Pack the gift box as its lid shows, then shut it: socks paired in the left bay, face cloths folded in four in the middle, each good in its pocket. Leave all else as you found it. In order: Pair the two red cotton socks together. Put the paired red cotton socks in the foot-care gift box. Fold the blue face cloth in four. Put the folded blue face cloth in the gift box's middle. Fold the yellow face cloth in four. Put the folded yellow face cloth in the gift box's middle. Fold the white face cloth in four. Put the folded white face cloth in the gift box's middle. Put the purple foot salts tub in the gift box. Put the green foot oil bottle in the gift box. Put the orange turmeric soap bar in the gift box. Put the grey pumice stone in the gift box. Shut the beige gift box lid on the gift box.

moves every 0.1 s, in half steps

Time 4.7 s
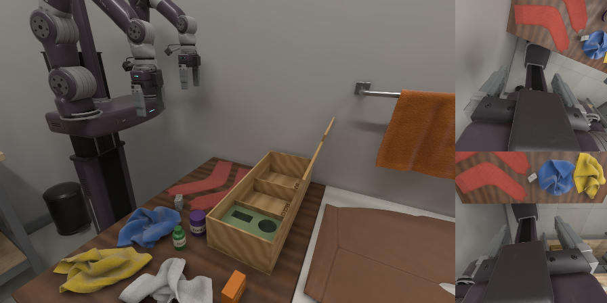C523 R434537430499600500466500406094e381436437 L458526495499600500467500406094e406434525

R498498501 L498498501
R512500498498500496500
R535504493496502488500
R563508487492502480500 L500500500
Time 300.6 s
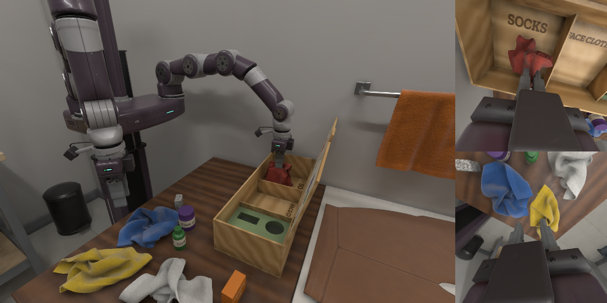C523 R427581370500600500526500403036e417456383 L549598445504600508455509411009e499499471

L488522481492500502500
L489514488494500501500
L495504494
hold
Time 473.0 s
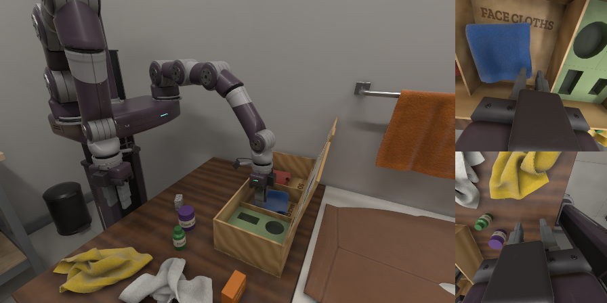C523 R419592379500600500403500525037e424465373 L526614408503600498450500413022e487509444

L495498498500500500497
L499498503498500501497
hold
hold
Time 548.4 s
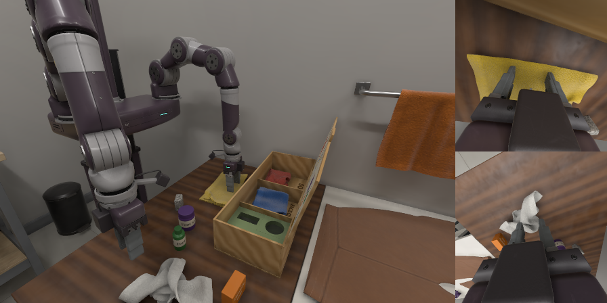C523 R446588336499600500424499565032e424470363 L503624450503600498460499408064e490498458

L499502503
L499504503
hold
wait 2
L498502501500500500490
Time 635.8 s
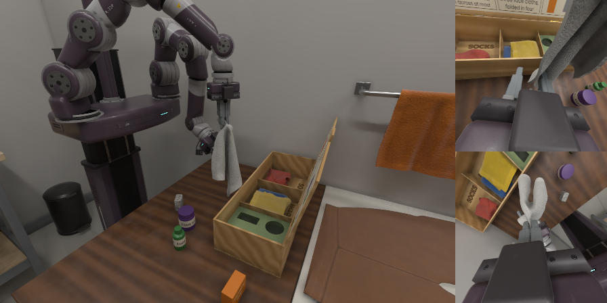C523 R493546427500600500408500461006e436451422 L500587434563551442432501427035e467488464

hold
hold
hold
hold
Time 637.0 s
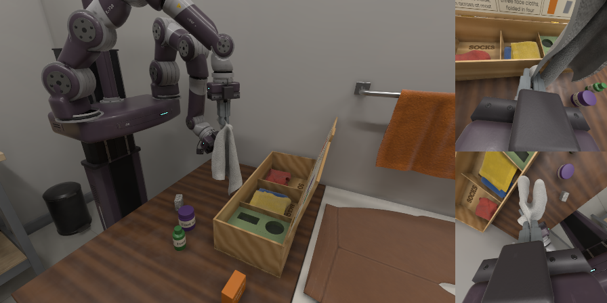C523 R493546427500600500408500461006e436451422 L501586434563551442432500427009e467487464

L500496496500500500495
L498498496
L498498496
hold
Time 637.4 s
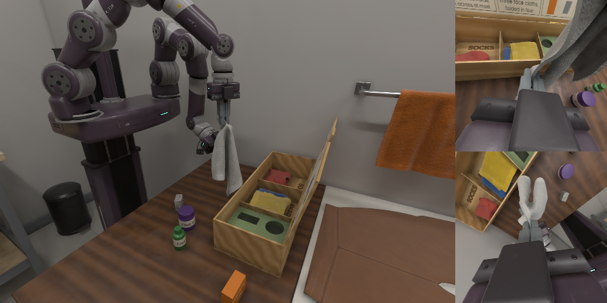C523 R493546427500600500408500461006e436451422 L501586433563552442432500427007e467487464

hold
hold
hold
L497500499
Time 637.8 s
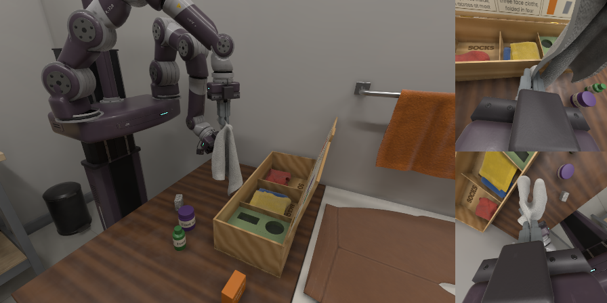C523 R493546427500600500408500461006e436451422 L501586433563552442432500427007e467487464

hold
R497500499500496500500 L499498503
R495500498500490500500 L502498508502500499500
R495502498500486500500 L504498512505500497500
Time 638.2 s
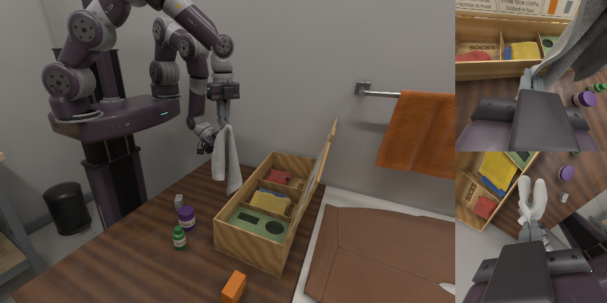C523 R493546427500600500410500457006e436451422 L502586434563552442432501427007e467487464

R495502498500484500500 L505496513505498497500
R495504498500482500500 L505496513506498499500
R495504498499482498500 L506496515508500498500
R495504498499482498500 L504496516510500497500
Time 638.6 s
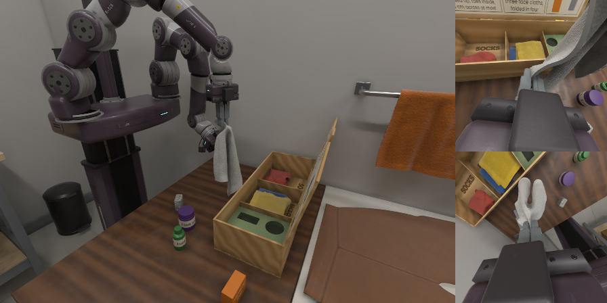C523 R493547426500600500416500446006e436451422 L503585437564554445432506427007e468485466

R493502499500480500500 L502496517510500497500
R493502499500480500500 L502496517511500499500
R493504499500480500500 L505494518512500498500
R493506499500480500500 L504494520512502498500
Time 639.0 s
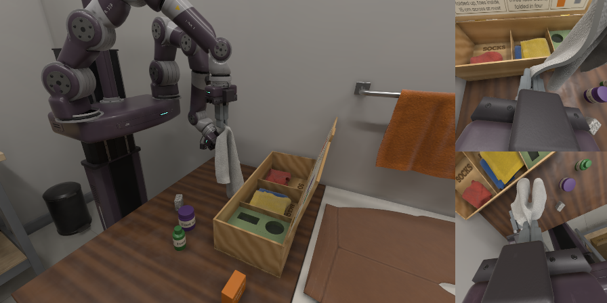C523 R492548426500600500425500434006e436451422 L504585441565557450432513428007e468483468

R491504500500480500500 L504492520512502498500
R491504500500480500500 L504492520515502499500
R492504502500480500500 L501492520515502499500
R492506502500478500500 L502492521515504499500
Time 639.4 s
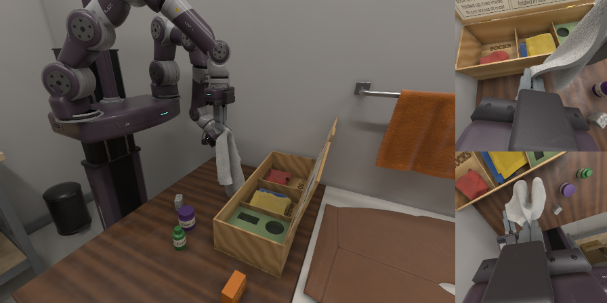C523 R490550426500600500435500424006e436451422 L505584445564562454431520431007e469479470

R492506502499478498500 L503492523517504498500
R492506502499478498500 L505492522518504500500
R490506503500480500500 L502492521518504500500
R490506503500480500500 L503490523518506500500
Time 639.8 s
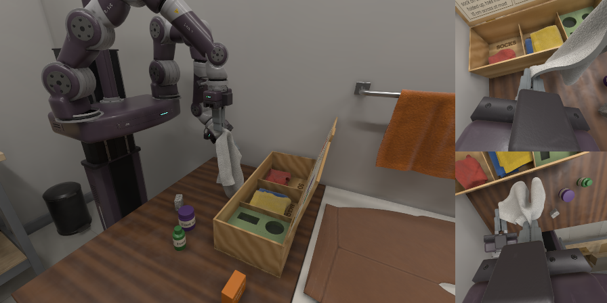C523 R489552427500600500447500415006e435451422 L506582450563567460429529436007e469475473

R488506504500478500500 L501488524521508500500
R489506506500478500500 L501486527522510502500
R488508507500478500500 L501484529523510501500
R486510507500478500500 L500482530526512502500
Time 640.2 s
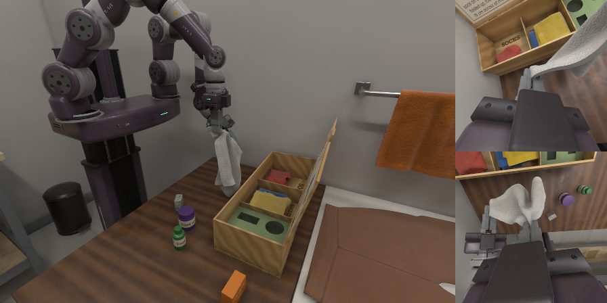C523 R487553428500600500462500408005e435451422 L507579456559574467424537447007e468468476

R483508507500478500500 L498480530528516501500
R485508506500478500500 L496480531527516504500
R483508507500478500500 L496480531528518506500
R484508508500480500500 L497478529528518506500
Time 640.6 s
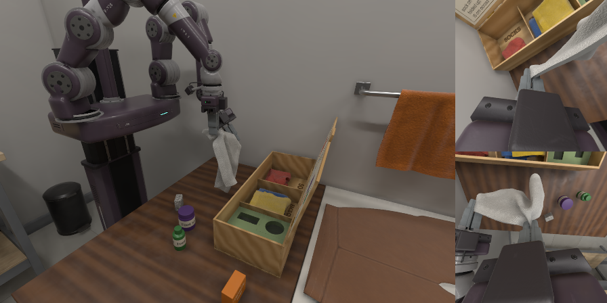C523 R484556429500600500476500403005e435451423 L507575462552581475416543466007e466461481

R484508508499480498500 L495478530526520507500
R481508508500480500500 L494476528524520508500
R481508508500480500500 L492478524523520509500
R484506508500482500500 L491478523522520511500
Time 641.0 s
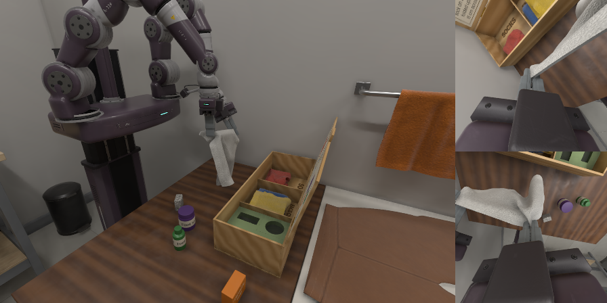C523 R481558431500600500491500400005e434450424 L505571468544588482410542486007e463454485

R484506508500482500500 L491480521520520512500
R484504508500482500500 L490480519519520510500
R483504507500484500500 L488480520517520511500
R481504508500484500500 L486480521515520512500e494480510
